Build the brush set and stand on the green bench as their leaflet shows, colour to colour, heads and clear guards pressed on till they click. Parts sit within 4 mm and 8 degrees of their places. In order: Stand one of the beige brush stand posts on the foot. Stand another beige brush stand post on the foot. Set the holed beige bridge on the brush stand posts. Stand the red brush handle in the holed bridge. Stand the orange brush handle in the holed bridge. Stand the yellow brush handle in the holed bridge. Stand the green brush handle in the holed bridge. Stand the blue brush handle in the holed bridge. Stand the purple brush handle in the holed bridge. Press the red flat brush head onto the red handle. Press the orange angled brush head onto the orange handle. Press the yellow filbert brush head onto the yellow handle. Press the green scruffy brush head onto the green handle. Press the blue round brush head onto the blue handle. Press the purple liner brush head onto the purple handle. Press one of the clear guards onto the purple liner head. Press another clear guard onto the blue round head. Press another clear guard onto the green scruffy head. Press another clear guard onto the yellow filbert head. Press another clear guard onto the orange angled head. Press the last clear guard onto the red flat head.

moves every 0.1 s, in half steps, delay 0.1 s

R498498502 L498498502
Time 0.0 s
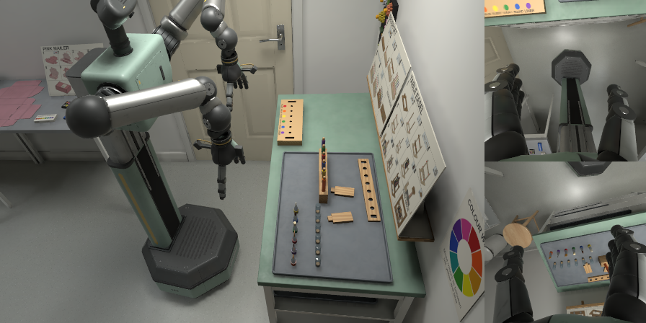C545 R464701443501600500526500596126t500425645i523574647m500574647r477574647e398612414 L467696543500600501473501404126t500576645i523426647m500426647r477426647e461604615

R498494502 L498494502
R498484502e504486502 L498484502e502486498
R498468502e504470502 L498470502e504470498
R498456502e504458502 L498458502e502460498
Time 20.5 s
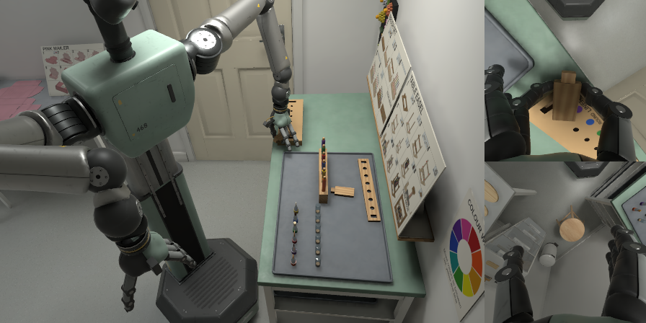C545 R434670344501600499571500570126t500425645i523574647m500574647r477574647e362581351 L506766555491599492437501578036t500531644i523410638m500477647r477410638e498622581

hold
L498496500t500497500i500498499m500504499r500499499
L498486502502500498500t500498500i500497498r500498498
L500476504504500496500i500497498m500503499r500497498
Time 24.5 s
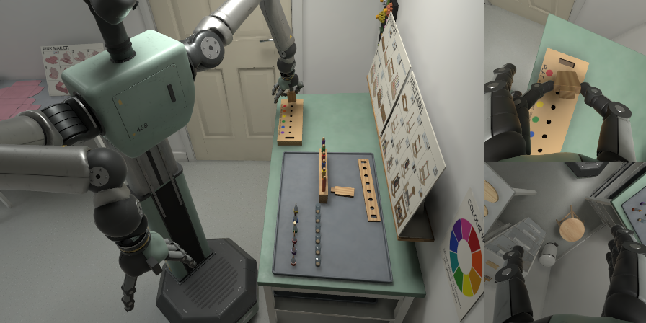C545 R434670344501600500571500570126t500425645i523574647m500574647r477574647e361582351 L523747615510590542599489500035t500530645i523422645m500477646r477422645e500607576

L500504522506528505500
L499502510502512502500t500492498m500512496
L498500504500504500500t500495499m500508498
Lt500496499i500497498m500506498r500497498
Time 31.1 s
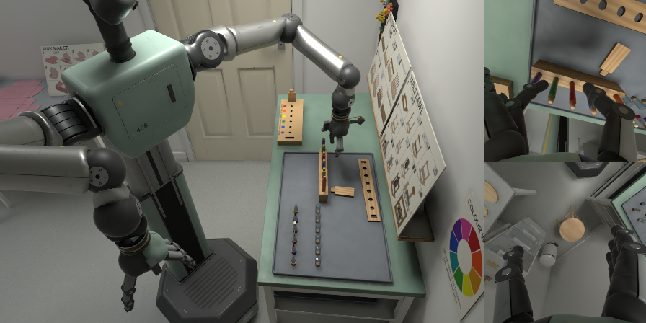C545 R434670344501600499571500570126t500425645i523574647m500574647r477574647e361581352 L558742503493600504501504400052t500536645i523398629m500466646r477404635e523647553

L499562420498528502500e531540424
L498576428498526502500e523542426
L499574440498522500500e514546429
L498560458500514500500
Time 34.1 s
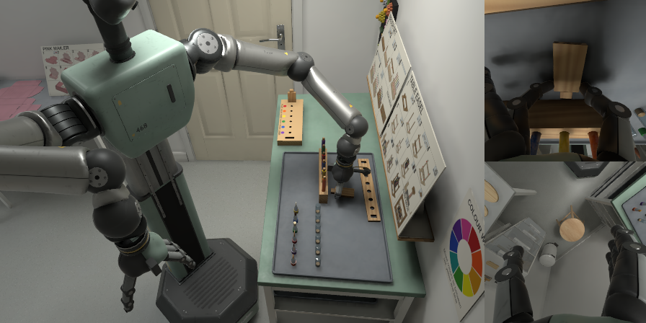C545 R434670343501600500571500570126t500425645i523574647m500574647r477574647e361581351 L557771480492600503474501403036t500531645i523399631m500477646r477399631e527663530

Li500506505m500511497r500506505
Li500506505r500506505
Lt500490498i500507505r500507505
hold
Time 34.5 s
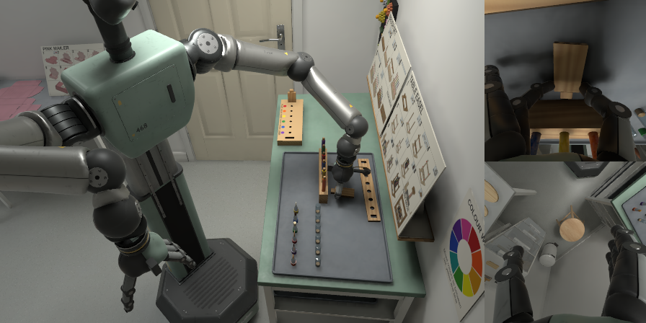C545 R434670343501600500571500570126t500425645i523574647m500574647r477574647e361581351 L557771480492600503474501403035t500530645i523407637m500477646r477406637e527663530

L498500504
L498488504i500504502r500504502
L498468504i500504502r500505503
L500436502500498498500i500505503r500505503
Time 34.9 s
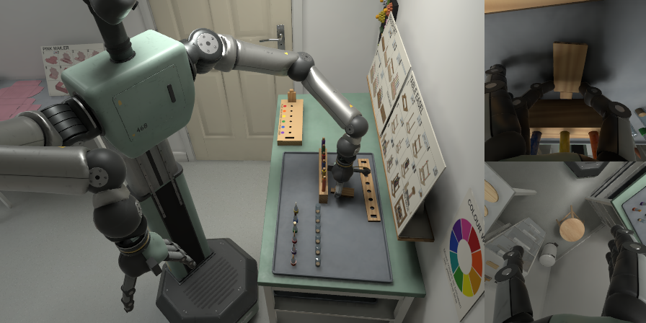C545 R434670343500600500571500570126t500425645i523574647m500574647r477574647e361581351 L557769480491600504474501403035t500529645i523413641m500477646r477413641e527662532

L498412502i500505503m500512496r500505502e510456523
L495398508500498500500e512442527
L490398517500494502500i500502501r500503501e507442531
L487404531500488502500r500504502
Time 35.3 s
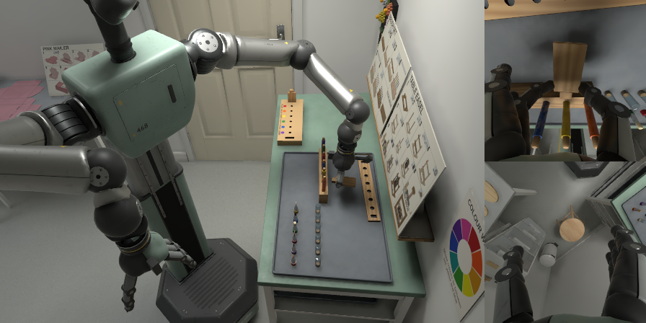C545 R434670344501600500571500570126t500425645i523574647m500574647r477574647e361581352 L557750482493600503476502403035t500529645i523418644m500477646r477419643e529650539

L482414547500484502500
L472438568500476500500
L464462585500470500500
L458482595500468502500
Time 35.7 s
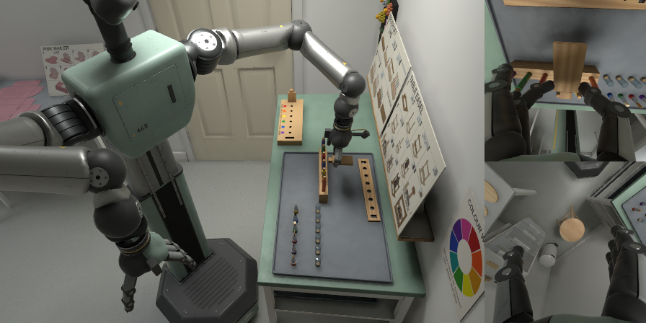C545 R434670343500600500571500570126t500425645i523574647m500574647r477574647e361581352 L553734494492600502491502400035t500529645i523418644m500477646r477422645e523638555

L452492594498468502500
L446496590498470500500
L444498585500470500500
L439504583500472502500
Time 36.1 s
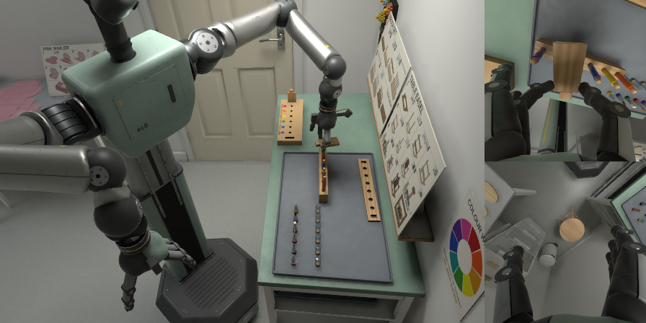C545 R434670344501600500571500570126t500425645i523574647m500574647r477574647e361581352 L543733514492600500515501401035t500529645i523418644m500477646r477422645e512623570

L437512579498474500500e446444541
L435526575498476500500
L436540569500478500500
L436548569500478500500
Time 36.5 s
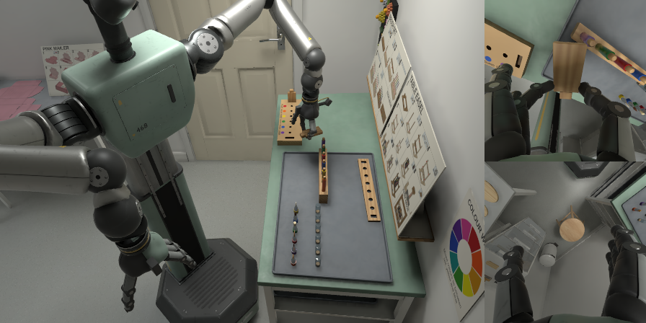C545 R434670344501600500571500570126t500425645i523574647m500574647r477574647e361581351 L529738531491600497534501406035t500529645i523418644m500476646r477422645e502613576

L438550565500478500500
L434550563500480500500
L432548562500480500500
L434548563498480500500
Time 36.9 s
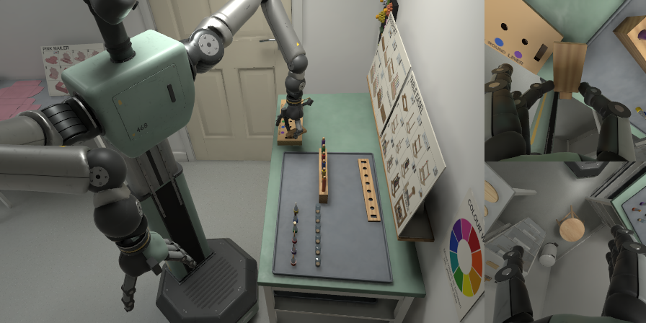C545 R434670344500600500571500570126t500425645i523574647m500574647r477574647e361581351 L515749545491600496549501413035t500529645i523418644m500476646r477422645e500611577

L441546557498482498500e498516504
L456538540500488498500
L474526520500494500500
L487512511
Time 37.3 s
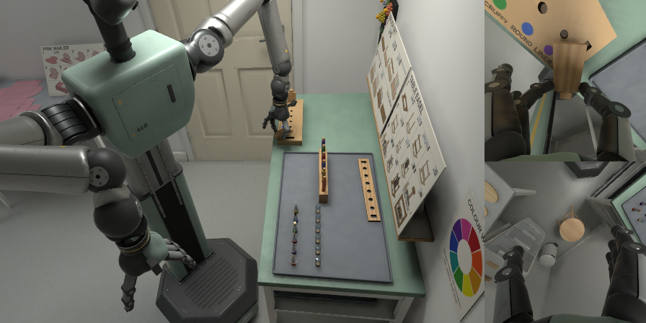C545 R434670344501600500571500570126t500425645i523574647m500574647r477574647e361582352 L505759556492600495559500419035t500529645i523418644m500476646r477422645e501614578

L494502501
hold
hold
L500508498502498498500
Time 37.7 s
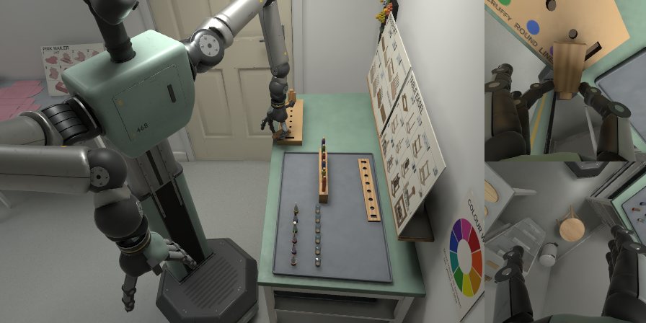C545 R434670344500600500571500570126t500425645i523574647m500574647r477574647e361582352 L504760557492600495559500419035t500529645i523418644m500476646r477422645e501614578

L502516496504498496500t500493499i500501500m500509498
L500516496502500496500t500494499m500508498r500499499
L500514498502500496500t500495499m500507498r500497499
L500512500i500498499m500506498r500495498
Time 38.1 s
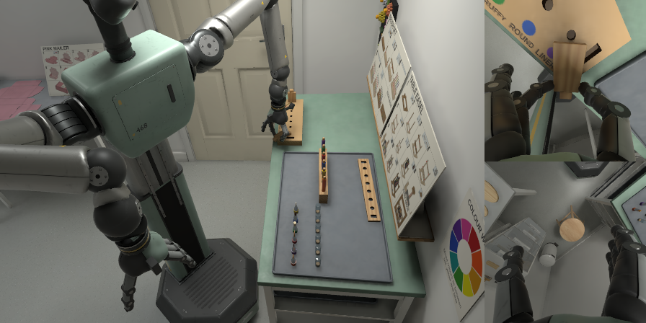C545 R434670344501600500571500570126t500425645i523574647m500574647r477574647e361582352 L504763556494600496560501420036t500529645i523419644m500476647r477422645e503618576

L498508500t500496499i500496498r500495497
L496508500i500495497m500506499r500495497
L496508500i500495497m500505499r500495497
L498506500i500496498r500495498
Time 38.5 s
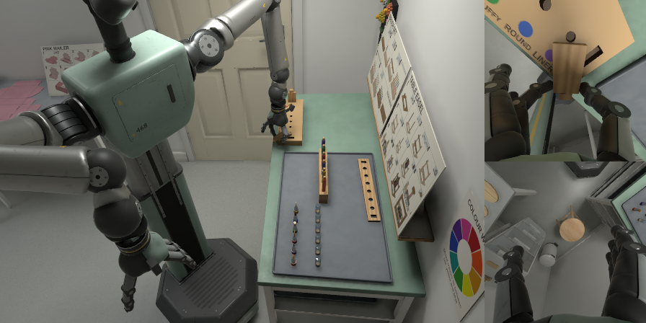C545 R434670344501600500571500570126t500425645i523574647m500574647r477574647e361582352 L505765556495600497560501420036t500529645i523416642m500476646r477416642e504619576

Li500497498r500496498
Li500498499
hold
Lt500497499i500498499m500504499r500498499
Li500497498r500498498
L498498500t500498500i500497498m500503500r500497498
L500488502i500496497r500496497
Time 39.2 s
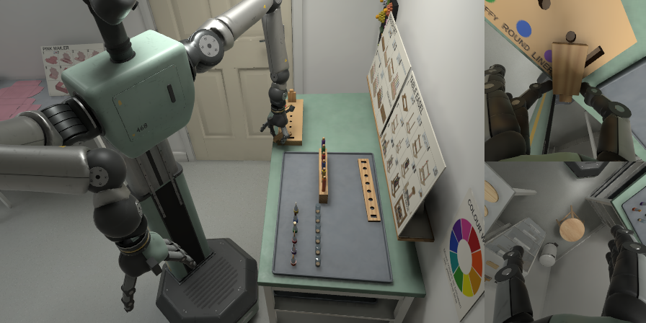C545 R434670344501600500571500570126t500425645i523574647m500574647r477574647e361582352 L505766556495600497560501420036t500530645i523410639m500475646r477410639e504619576

L502476504500500498500i500496497m500503500r500496497
L503464506502500496500i500496497r500497497
L507458509502500496500m500503499r500497498
L513458511502500496500i500498498r500497498
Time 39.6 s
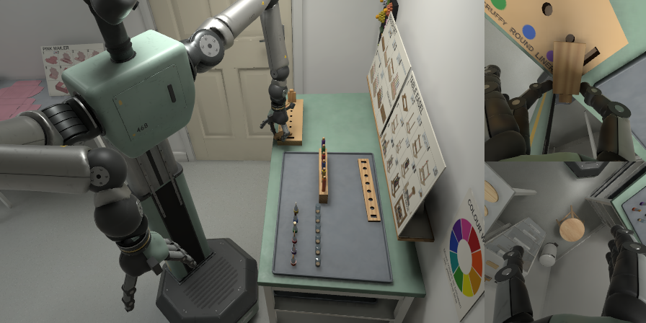C545 R434670344500600500571500570126t500425645i523574647m500574647r477574647e361582352 L506760557496600498560501420037t500530645i523405635m500475647r477406635e501613578

L517462516502500496500i500498499
L521468516500500496500i500498499
L522470520t500498500r500499499
L524472522502500498500e481482506
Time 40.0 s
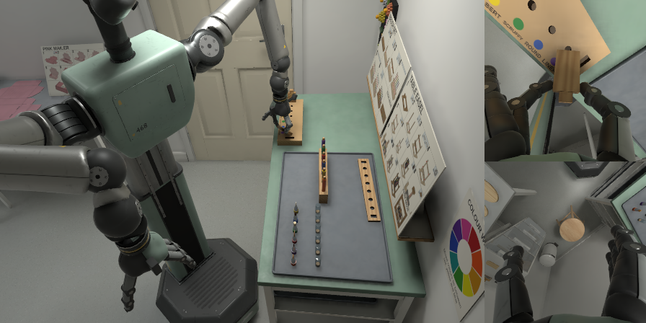C545 R434670344501600500571500570126t500425645i523574647m500574647r477574647e361582352 L511752560499600499560500420037t500530645i523402634m500475647r477403634e496607579

L522472522502500498500
L523474518
L515480513
L507490509
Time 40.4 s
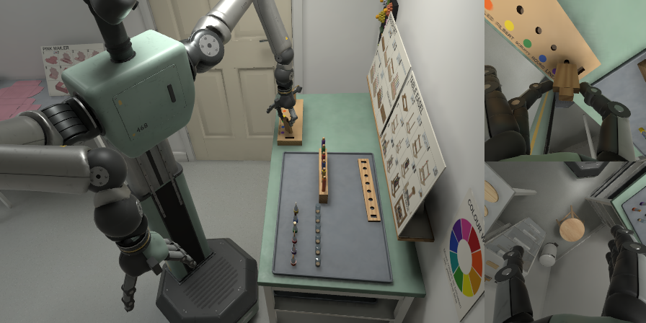C545 R434670344500600500571500570126t500425645i523574647m500574647r477574647e361582351 L516747565500600500560500420037t500530645i523402634m500475647r477403633e493603580

hold
L498498500
Li500499499m500502500
Lt500497499m500504499r500499500
